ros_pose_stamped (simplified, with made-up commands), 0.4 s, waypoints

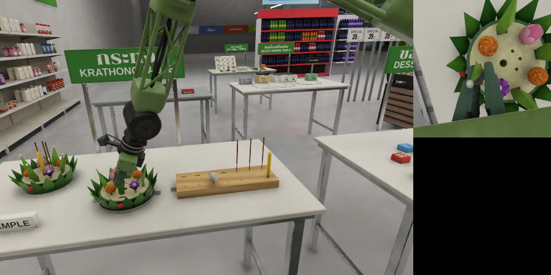R 961 275 92, 43 19 -88, 72 -67 20, 9. Base. Camera 327 597 490, 60 -71 -36, -77 -63 -3
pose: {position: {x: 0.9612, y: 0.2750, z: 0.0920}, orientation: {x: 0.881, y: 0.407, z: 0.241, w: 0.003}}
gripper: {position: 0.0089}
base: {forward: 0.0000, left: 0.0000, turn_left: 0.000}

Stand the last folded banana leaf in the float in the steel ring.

pose: {position: {x: 0.9616, y: 0.2740, z: 0.0776}, orientation: {x: 0.879, y: 0.411, z: 0.241, w: 0.002}}
gripper: {position: 0.0087}
base: {forward: -0.0001, left: 0.0000, turn_left: 0.000}
